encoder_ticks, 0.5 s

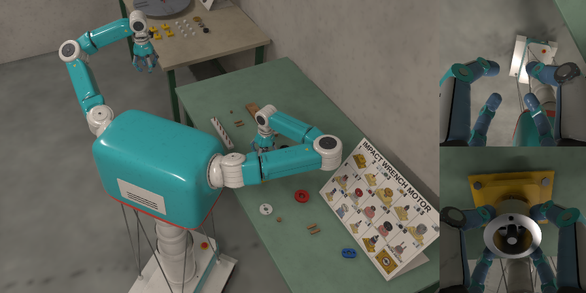R joints 75 79 -70 133 93 -83 -111, 343 -278 103, 0 0 -100, -100 -3 0, 54, tips 0 -33 123, 33 0 123, 0 34 123, -34 0 123. L joints 103 78 -65 104 -63 108 20, 401 299 331, 0 -1 -100, 82 -57 1, 43, tips 0 28 123, 28 0 123, 0 -28 123, -29 0 123. Torso joints 404. Base. Camera -716 -613 1329, 61 31 -73, 44 -90 -2
2906,2942,1246,3560,3106,1107,788,54,0,-33,123,33,0,123,0,34,123,-34,0,123,3220,2930,1311,3231,1333,3273,2280,43,0,28,123,28,0,123,0,-28,123,-29,0,123,404,0,0,2048

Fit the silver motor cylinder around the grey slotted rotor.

2877,2929,1230,3559,3064,1125,795,39,0,-16,116,7,0,112,0,8,112,-7,0,112,3220,2930,1311,3231,1333,3273,2280,44,0,29,123,29,0,123,0,-29,123,-29,0,124,404,0,0,2048
